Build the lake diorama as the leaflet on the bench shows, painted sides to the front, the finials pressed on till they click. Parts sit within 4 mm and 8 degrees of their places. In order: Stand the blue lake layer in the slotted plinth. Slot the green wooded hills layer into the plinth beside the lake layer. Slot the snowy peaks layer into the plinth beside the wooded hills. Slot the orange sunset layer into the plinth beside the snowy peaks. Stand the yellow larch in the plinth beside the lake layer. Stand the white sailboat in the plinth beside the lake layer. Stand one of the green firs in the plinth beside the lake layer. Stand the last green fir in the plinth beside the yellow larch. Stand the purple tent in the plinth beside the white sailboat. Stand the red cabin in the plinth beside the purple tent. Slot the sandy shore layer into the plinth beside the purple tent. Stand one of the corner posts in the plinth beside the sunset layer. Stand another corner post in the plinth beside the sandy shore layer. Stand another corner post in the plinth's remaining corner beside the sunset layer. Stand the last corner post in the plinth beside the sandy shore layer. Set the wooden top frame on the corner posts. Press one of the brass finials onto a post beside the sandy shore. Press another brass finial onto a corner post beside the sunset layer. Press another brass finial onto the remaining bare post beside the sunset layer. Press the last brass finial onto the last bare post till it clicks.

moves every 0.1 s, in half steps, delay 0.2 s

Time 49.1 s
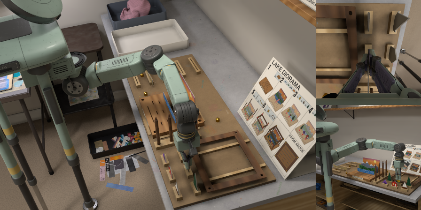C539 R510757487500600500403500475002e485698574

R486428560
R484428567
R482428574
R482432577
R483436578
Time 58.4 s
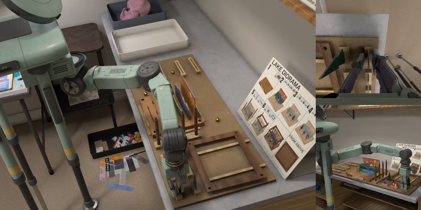C539 R498765462500600500403500475020e481702551

hold
hold
hold
hold
hold
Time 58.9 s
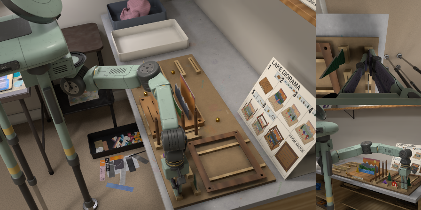C539 R498765462500600500403500475003e481702551

hold
hold
R500496500
R500490500
R500480500
R500476500
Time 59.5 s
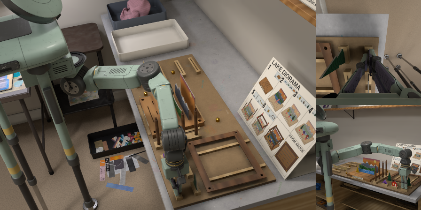C539 R498765462500600500403500475002e481702551

R500484500
hold
hold
hold
R500480503
R499458508
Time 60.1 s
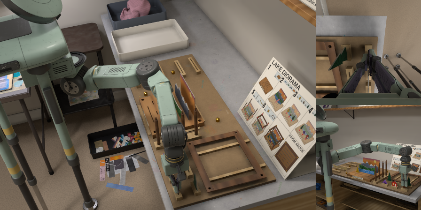C539 R498761462500600500403500475002e480700551

R498452531
R494454555
R494452576
R493450587
R492450592
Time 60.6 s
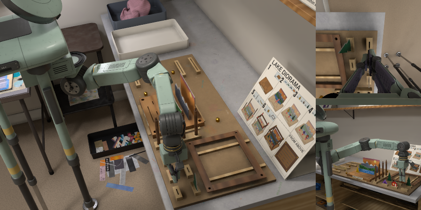C539 R498751469501600499403500475002e481694558

R492448594
R492448594
R493448593
R493446596
R492448594
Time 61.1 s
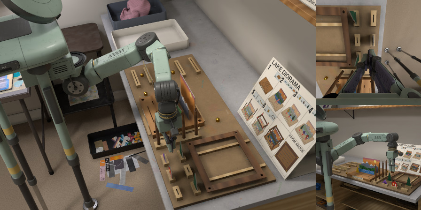C539 R496737494501600499403500475002e481685583

R492448594
R492450594
R491468600
R491490603
R492520602
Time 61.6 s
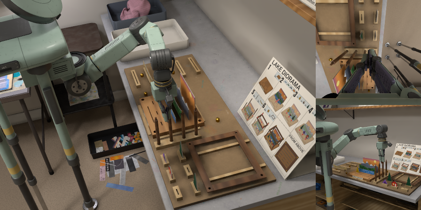C539 R493723520501600499403501475002e474679607

R493544596e471540586
R493558590
R493562587
R492564589
R492560586
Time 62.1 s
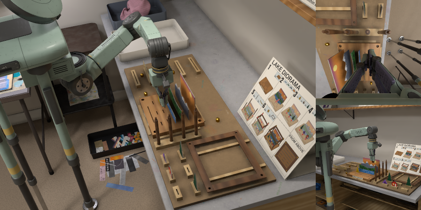C539 R491729546500600499403500475002e464686631

R494560585
R493560580
R494560563
R497554542503500500500
R499542520
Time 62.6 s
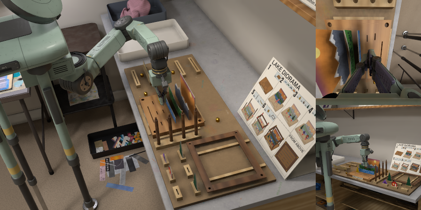C539 R489747570500600499403500475002e450699651

R500530506
R500514503
R500504500
hold
hold
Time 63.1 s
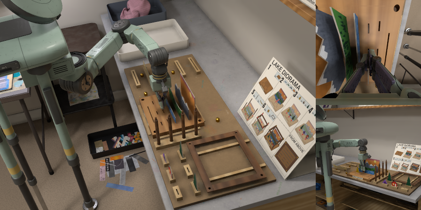C539 R488757576500600500403500475002e447705655

R500512500
R502522499
R502520499
R500512500
R497506500
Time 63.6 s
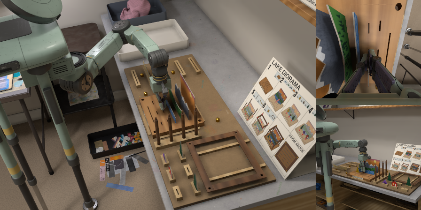C539 R488759576500600500403500475002e447706655

R494504500
R497506500
R500510500
R502514499
R500516500
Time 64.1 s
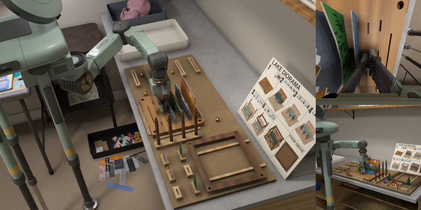C539 R488761576501600500403501475002e447707656

hold
hold
R500502500
hold
R500502500500500500510
R500502500500500500503
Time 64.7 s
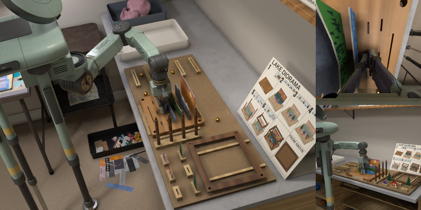C539 R488764576500600500403500475002e447708656

R502498499
R502478499
R500456500
R498436501
R500424500500500500512e500472494
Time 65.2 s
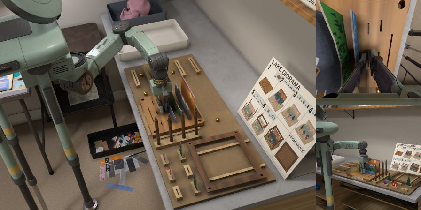C539 R488761575500600500403500475008e447707656

R502426493e506470489
R506438482
R512452458
R518460435
R519460418
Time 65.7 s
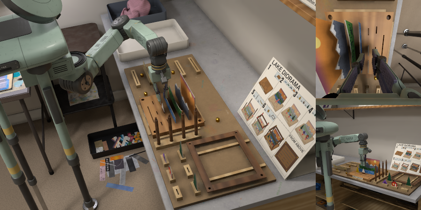C539 R489742573501600500403500475020e448699653

R521456411
R522454409
R522458412
R524462408
R523470407
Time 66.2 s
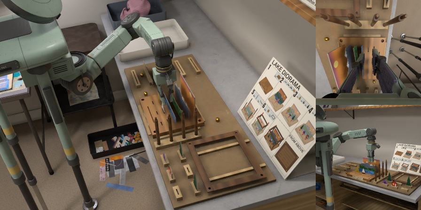C539 R495730550500600501403500475020e463688635

R521482405
R524494403
R526508404
R524516403
R524522403
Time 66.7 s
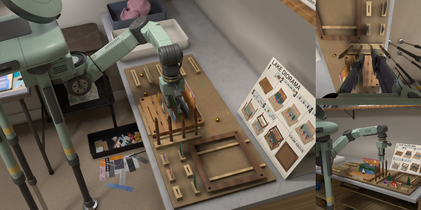C539 R501725523500600501403500475020e474682610

R524524405
R524524405
R524524405
R524526405
R526526404
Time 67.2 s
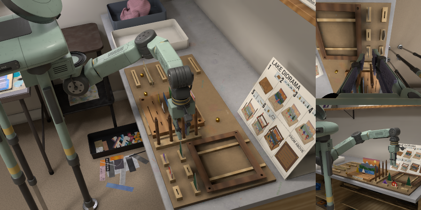C539 R508730496499600501403500475020e480684583

R524526405
R524528411
R518536432
R512542456
R509538479
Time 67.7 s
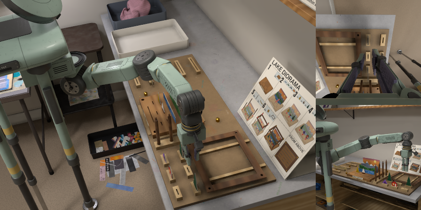C539 R514737471499600501403499475020e479691554

R506528495
R503516500
hold
hold
hold
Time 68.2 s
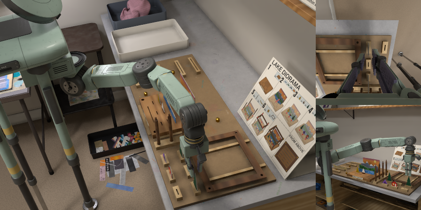C539 R515745467500600500403500475020e478696548

R498520501
R497540500
R500552500
R502554499
R500556500498500501500
R500552500
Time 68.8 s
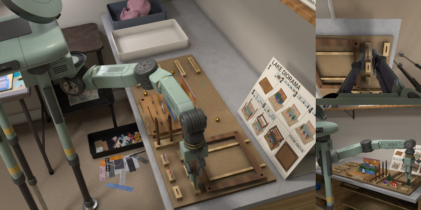C539 R515752467500600500403500475020e479699549

R500540500
R500526500
R500512500
R500504500
hold
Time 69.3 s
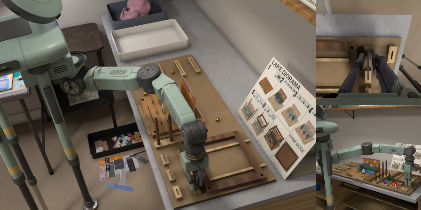C539 R515764467500600500403500475020e481705550

R500500500500500500480
hold
hold
hold
hold
hold
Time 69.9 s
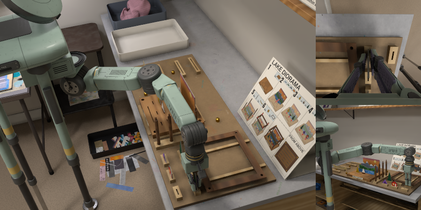C539 R515765467500600500403500475008e481705550

hold
hold
R500496500
R500492500
R500484500
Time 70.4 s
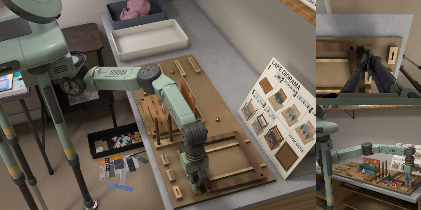C539 R515765467500600500403500475002e481705550

R500478500
R500480500
R500490500
hold
hold
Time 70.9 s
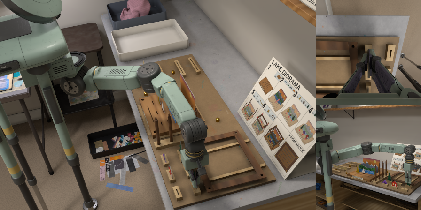C539 R515760467500600500403500475002e481703550

R498480501
R498458507
R494452529
R488456553
R483452572
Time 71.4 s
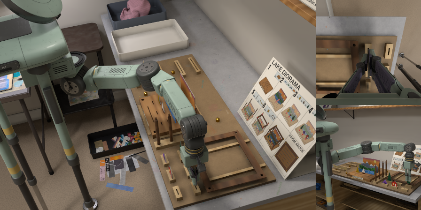C539 R515755467500600500403500475002e480700551

R479448586
R479448589
R480446591
R479448589
R478446591
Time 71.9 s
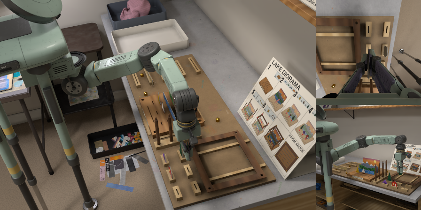C539 R510742487501600499403500475002e483691573

R478446591
R478448591
R478450591
R479454592
R479472595
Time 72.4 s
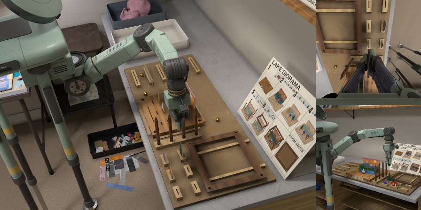C539 R504727512501600499403500475002e478682597

R477496596
R479528589e474526583
R482556577
R485576568
R485582566
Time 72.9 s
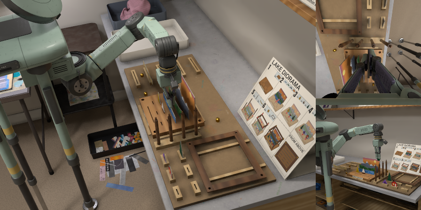C539 R498723537500600499403500475002e469682621

R485580563
R486578560
R490570543
R492562528
R496544514
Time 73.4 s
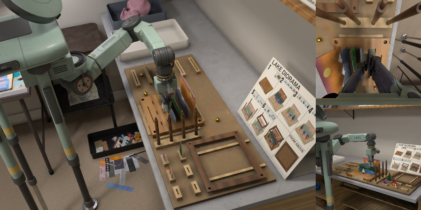C539 R494745555500600499403500475002e462694639

R498528504502500499500
R499514498
R500506500
hold
hold
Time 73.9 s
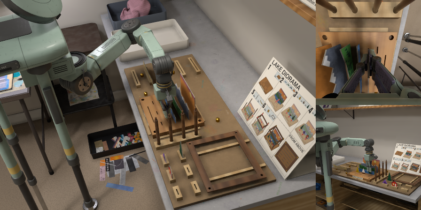C539 R493756558500600500403500475002e460699643

R500510500
R502522499
R502520499
R500512500
R497506500
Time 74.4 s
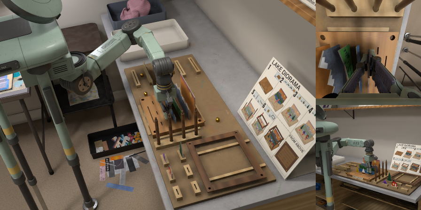C539 R493758558500600500403500475002e461700643

R494504500
R497506500
R500508500
R503514500
R501516502
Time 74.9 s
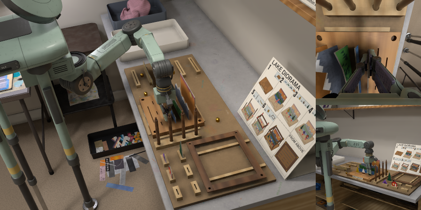C539 R493761558501600500403501475002e461701643

R500510500
hold
hold
hold
R500500500500500500510
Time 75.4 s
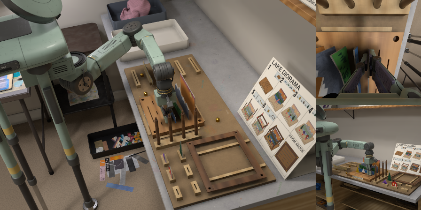C539 R493763558500600500403500475002e461703643

R500500500500500500503
R500488500
R500466500
R500442500
R500422500
R500414500
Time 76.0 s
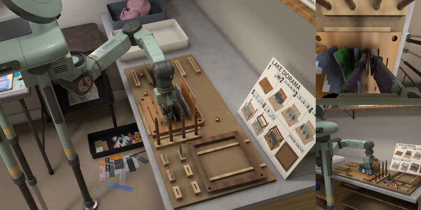C539 R493760558500600500403500475008e461701643

R502418499
R505428485500500500512
R510440462
R513450439
R519450421
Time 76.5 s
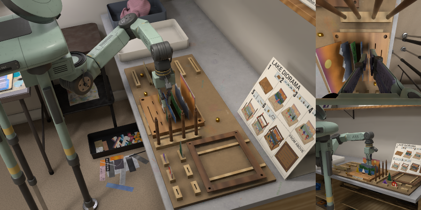C539 R493738557501600500403500475009e459691640

R522454409
R523466401
R523486398500500500500
R523508401
R523532404
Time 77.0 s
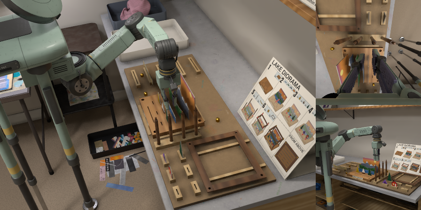C539 R498725535500600500403500476020e470682619

R522554415
R518564435
R510566457
R506558474
R503542492e510528499
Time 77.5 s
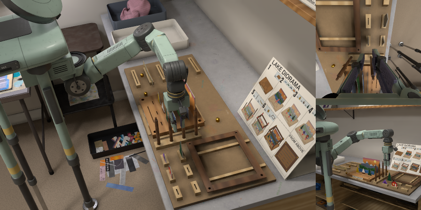C539 R504735511499600501403500476020e479685597

R500524500
hold
R500502500
hold
hold
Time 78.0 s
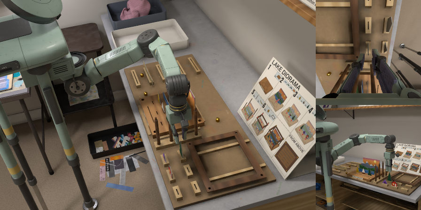C539 R505744508500600500403500476020e481690595

R501520502
R501540502
R500552500
R500556500
R499554498
R500552500
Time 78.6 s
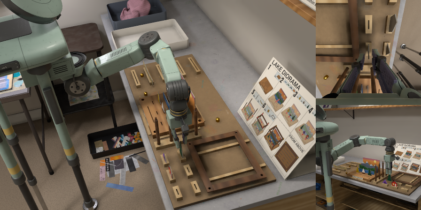C539 R505752508500600500403500476020e483693595

R500540500
R500528500
R500514500
hold
hold
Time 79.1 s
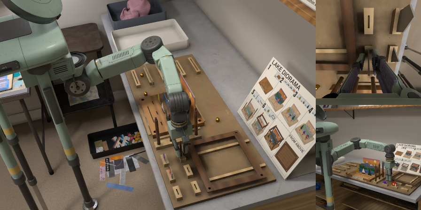C539 R505764508500600500403500476020e484699595

R500498500500498500480
hold
R500500500
hold
hold
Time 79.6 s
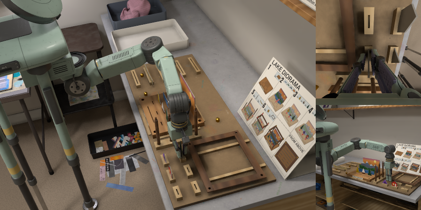C539 R505765508500600500403500475012e484699596

hold
hold
hold
hold
R500494500
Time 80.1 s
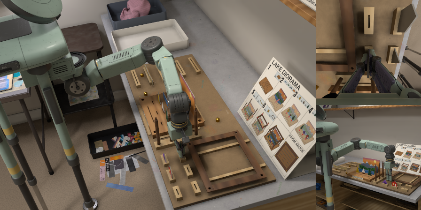C539 R505765508500600500403500475002e484699596

R500488500
R500480500
R500476500
R500484500
hold
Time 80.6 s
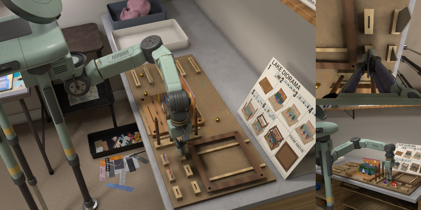C539 R505761508500600500403500475002e484698596

hold
R500478500
R500452503
R495426515
R489414528
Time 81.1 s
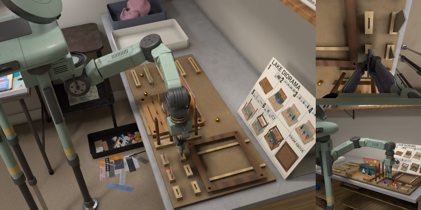C539 R505757508500600500403500475002e483696596

R489402536
R486404539
R487406540
R485406544
R482428555
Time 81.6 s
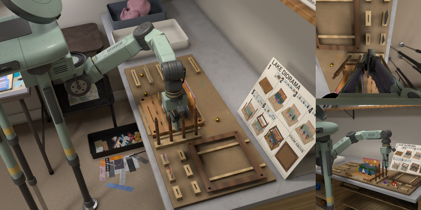C539 R502732516500600500403500475002e478685602

R478452569
R472484584
R469510596
R467532597
R470546591
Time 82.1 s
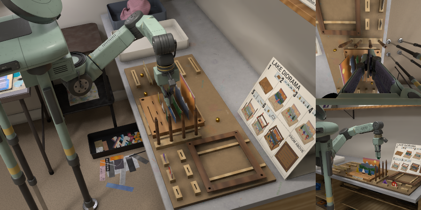C539 R496718535501600500403501475002e469678616

R472552590
R471550589
R469550590
R470552591
R470550591
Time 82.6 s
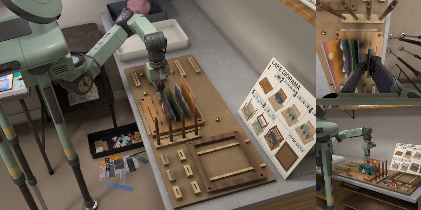C539 R487731560501600500403500475002e457687641

R471548589501502502500e414524566
R471550589e406518560
R473548582
R478550561
R486554541
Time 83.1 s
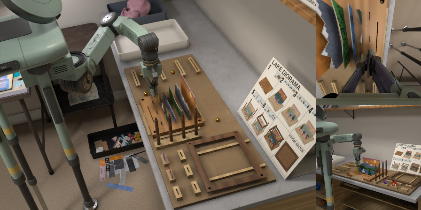C539 R479744585500600500403500476002e435697660

R493544519
R498530507
R500516500
R500504500
hold
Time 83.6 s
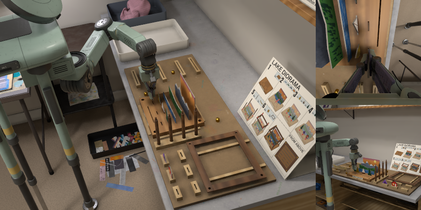C539 R476756593500600500403500476002e425705666

hold
R503512500
R503524500
R502520499
R499512498
R496506498
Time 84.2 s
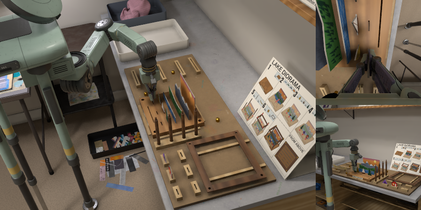C539 R477759593500600500403500476002e425707666

R494504500
R497508500
R501510502
R501514502
R502514499
